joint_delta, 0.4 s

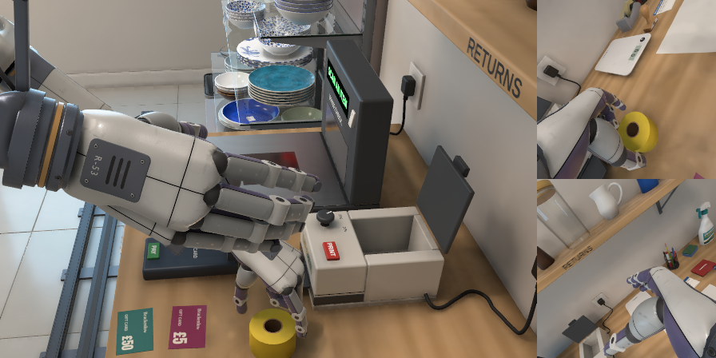R joints 32 65 13 135 -118 86 -70, 485 -312 1333, 63 64 -43, 69 -72 -7, 96, tips 15 -12 123, 21 106 124, 4 106 125, -13 107 122, -28 104 102. L joints 45 1 -58 92 21 -80 30, 528 -128 957, 2 -1 -100, -83 56 -2, 56, tips 15 2 125, 15 -95 126, 6 -44 74, -10 -40 66, -21 -39 59. Torso joints 776. Camera 460 -711 1577, 9 83 -55, 99 -10 1

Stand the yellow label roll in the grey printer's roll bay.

R499500501500500500499500 L490497493470496523494501t500500500i500500500m500500500r500500500l501500500
